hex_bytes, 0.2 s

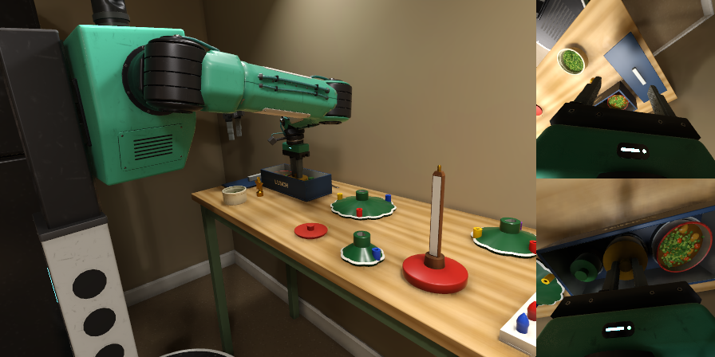R 82 325 1204, 0 100 1, -52 -1 86, 23. L -149 172 1330, 0 100 0, 23 0 97, 87. Base. Camera 393, -2 27 96, 100 9 0

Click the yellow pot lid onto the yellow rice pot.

7FC7FD7F3800800800AE1966914802800800800369800800800
